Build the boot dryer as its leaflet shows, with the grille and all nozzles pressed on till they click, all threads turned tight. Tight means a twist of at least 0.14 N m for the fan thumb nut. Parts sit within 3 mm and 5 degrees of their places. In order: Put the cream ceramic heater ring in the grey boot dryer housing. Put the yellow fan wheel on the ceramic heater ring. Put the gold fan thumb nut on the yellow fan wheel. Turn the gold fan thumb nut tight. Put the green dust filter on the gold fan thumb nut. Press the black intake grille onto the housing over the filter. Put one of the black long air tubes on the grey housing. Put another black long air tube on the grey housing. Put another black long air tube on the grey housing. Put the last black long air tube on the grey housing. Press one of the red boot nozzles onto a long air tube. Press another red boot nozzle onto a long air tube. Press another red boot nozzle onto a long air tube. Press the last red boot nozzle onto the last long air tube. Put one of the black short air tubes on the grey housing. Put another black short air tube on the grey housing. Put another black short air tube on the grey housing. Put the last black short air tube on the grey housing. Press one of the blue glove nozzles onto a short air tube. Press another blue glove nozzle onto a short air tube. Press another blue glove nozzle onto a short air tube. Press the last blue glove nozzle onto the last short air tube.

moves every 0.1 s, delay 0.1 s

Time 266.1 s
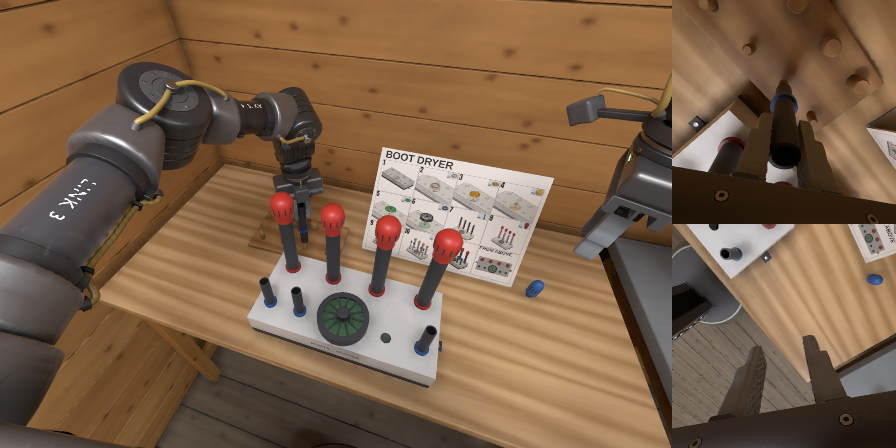C546 R580572310501600500566500575034e625492267 L478635388500600500595500531021e445543340

L500442497
L500442495
L500442494
L500442493e502462486
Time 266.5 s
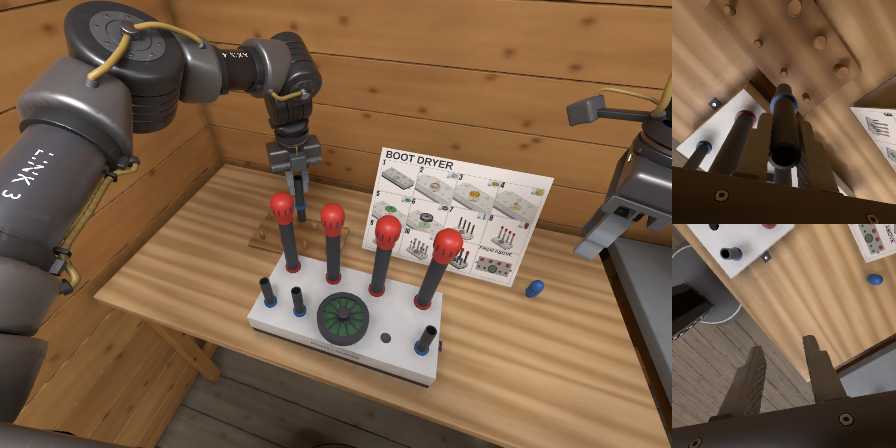C546 R580572310501600500566500575034e625492267 L478612387500600501595500531021e443528337

L500444490500499499500e500460484
L500443487500497498500e497458482
L500444483500496498500e492458479
L500447478500496497500e488458477
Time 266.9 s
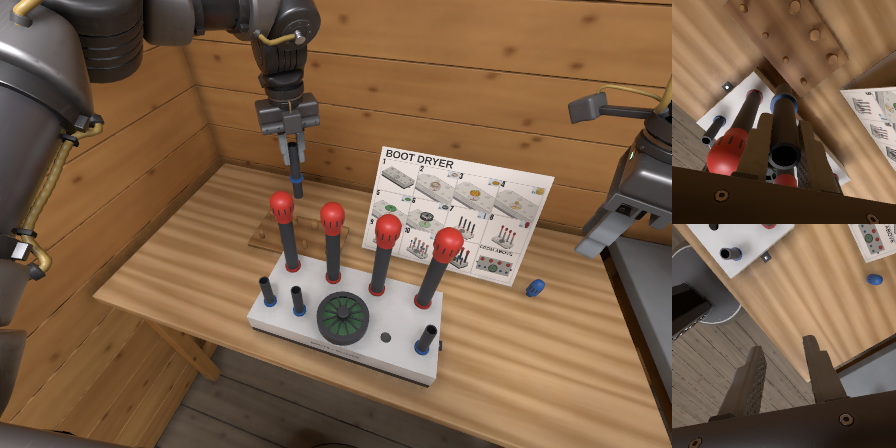C546 R580571310501600500566500575034e624491267 L478588384501600501594498533021e442511331

L500454469500496497500e479461476
L499461461500496497500e470468477
L499478453501496497500e462476480
L499494447501496497500e458484483
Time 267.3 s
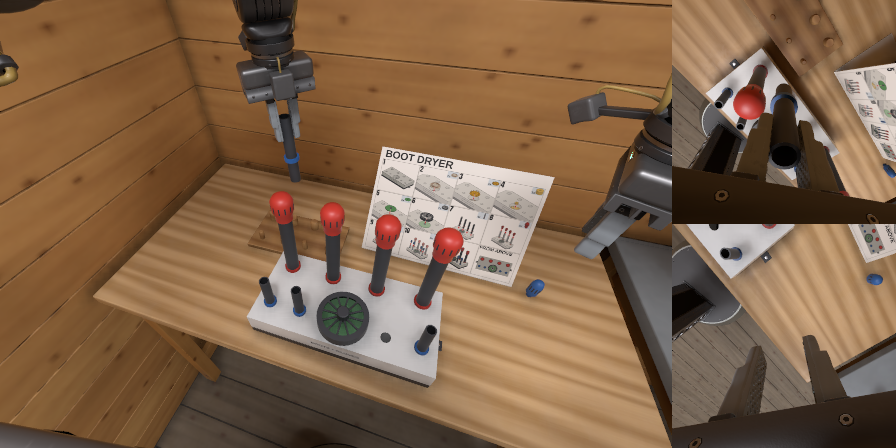C546 R580571310501600500566500575034e624491267 L478569372505600502592495538021e434496322

L501510445500496497500e461495490
L504520446500496497500e468505497
L512526449500495497500e479510503
L519527452500495497500e493512508
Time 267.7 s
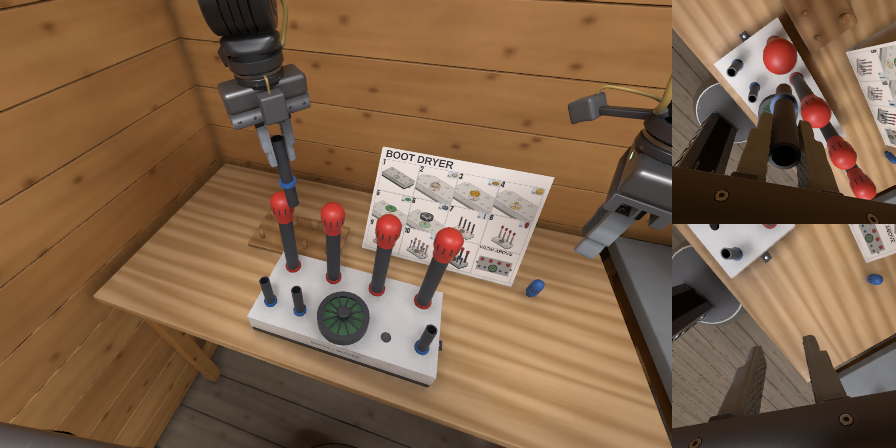C546 R580571310501600500566500575034e625491267 L479571351508600504589491544021e419492317

L528527457500496497500e508514514
L535527461500496497500
L541526468501496497500
L545526473501496497500
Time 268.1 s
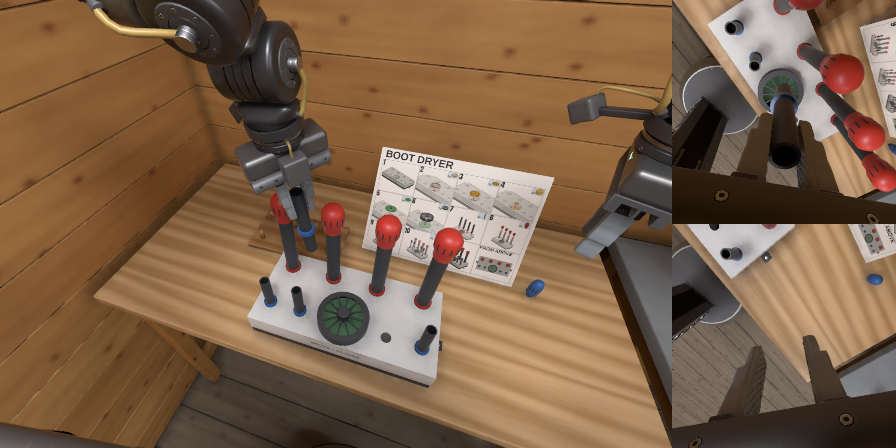C546 R580571310501600500566499575034e625491267 L489582333512599506586487549021e420497322

L546527476501497497500
L545530477501497498500
L542534478500498498500e552518508
L538538481500499499500
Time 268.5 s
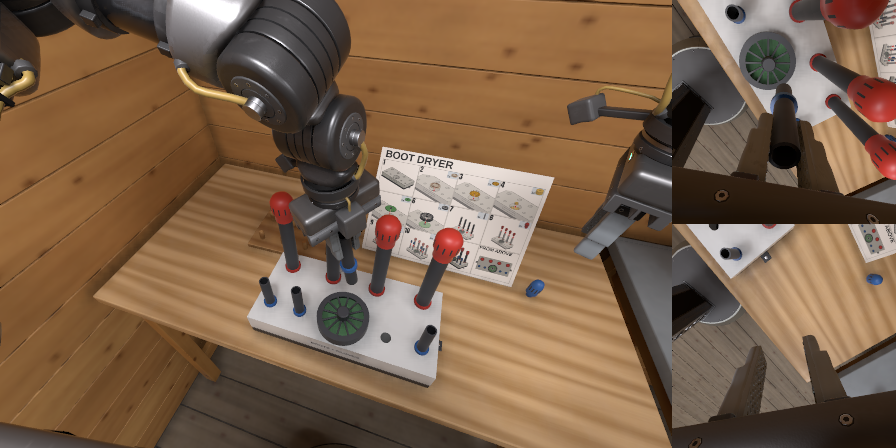C546 R580571310501600500566500575034e624491267 L507593322514599508583484553021e439503327

L532543484
L527548486
L519548490
L512546493
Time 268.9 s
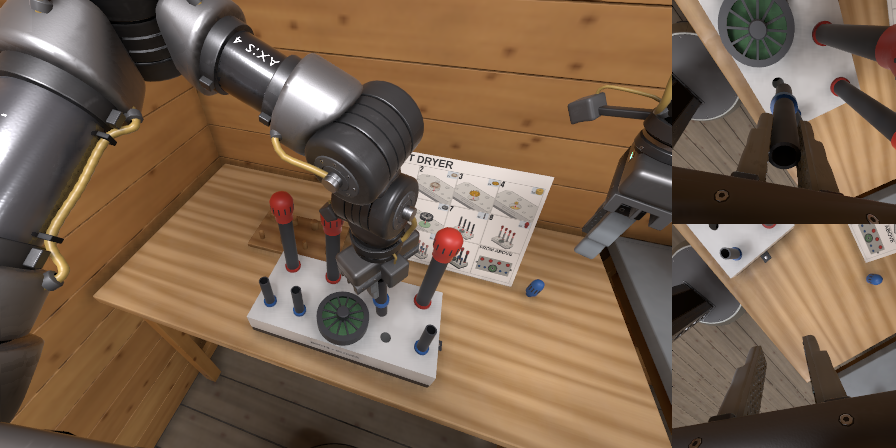C546 R580571310501600500566499575034e624491267 L520610315515599508582483554021e459514330

L506539497e516530506
L502531498e511523504
L500521500e505515503
L500514499
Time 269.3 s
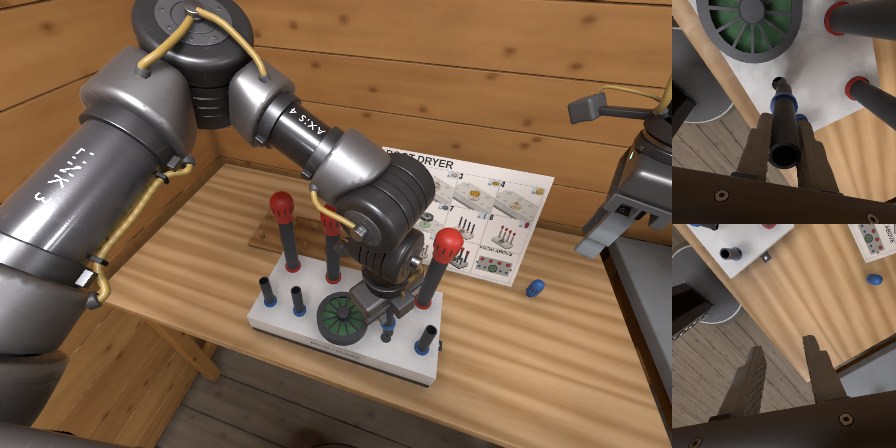C546 R580571310501600500566500575034e624491267 L524626313515599508582483554021e467526332

L500507500
hold
hold
hold
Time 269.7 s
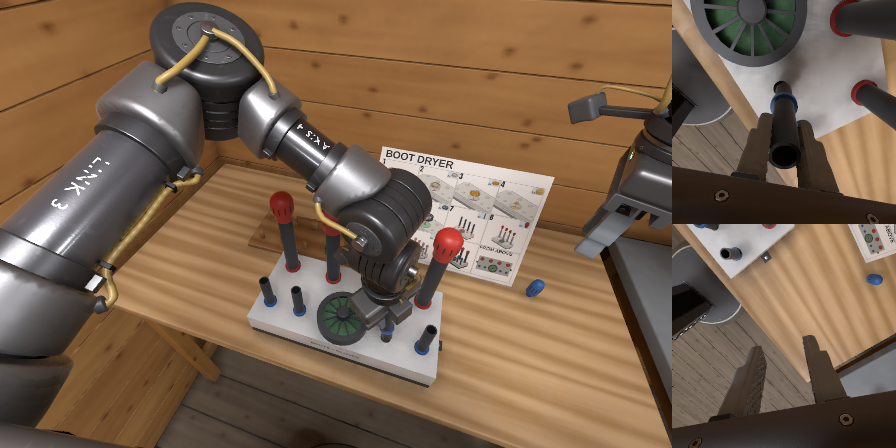C546 R580571310501600500566500575034e624491267 L524630313515599508582483554021e468529332

L499502500
L499504499500500499500
L499504499
L499503499
L497502499
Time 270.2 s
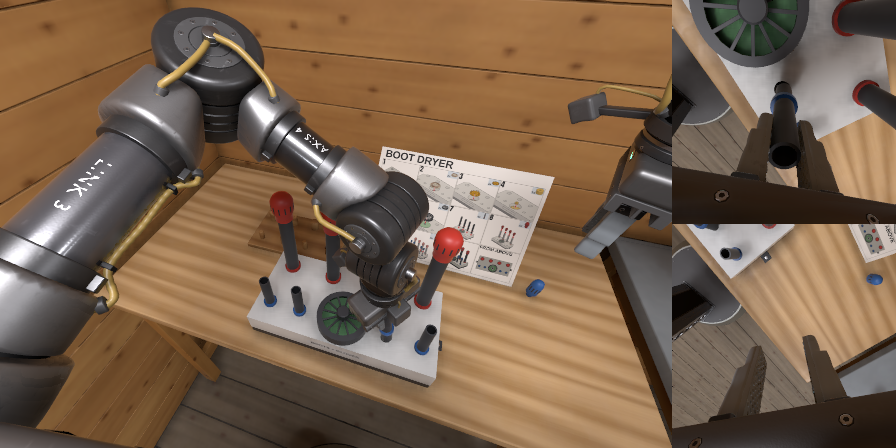C546 R580571310501600500566500575034e624491267 L524631313516598508582482554021e467530333

L496501498500500501500
L499501500498500504500
L504501502496500507500
L507502504495500509500
